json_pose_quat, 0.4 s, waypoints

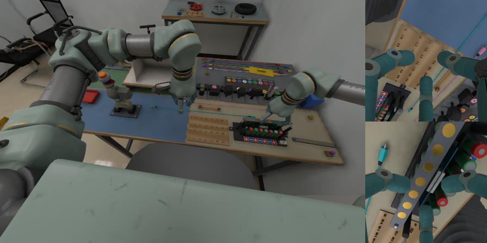R 467 -364 101, 0 -5 -100, -100 4 0, 40, tips 0 -28 133, 24 14 133, -24 14 133. L 404 55 221, 0 0 -100, 50 87 0, 33, tips 0 24 146, 21 -12 146, -22 -13 147. Base. Camera 94 8 616, 51 8 -86, 14 -99 0
{"right": {"position": [0.467, -0.364, 0.101], "rotation": [0.018, 0.693, -0.721, 0.021], "gripper": 0.040, "thumb": [0.000, -0.028, 0.133], "index": [0.024, 0.014, 0.133], "middle": [-0.024, 0.014, 0.133]}, "left": {"position": [0.404, 0.055, 0.221], "rotation": [0.001, -0.257, -0.967, -0.001], "gripper": 0.033, "thumb": [0.000, 0.024, 0.146], "index": [0.021, -0.012, 0.146], "middle": [-0.022, -0.013, 0.147]}, "base": [0.000, 0.000, 0.000]}

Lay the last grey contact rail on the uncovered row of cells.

{"right": {"position": [0.460, -0.422, 0.122], "rotation": [0.013, 0.432, -0.902, 0.020], "gripper": 0.043, "thumb": [0.000, -0.030, 0.132], "index": [0.025, 0.015, 0.133], "middle": [-0.026, 0.015, 0.133]}, "left": {"middle": [-0.021, -0.013, 0.147]}}
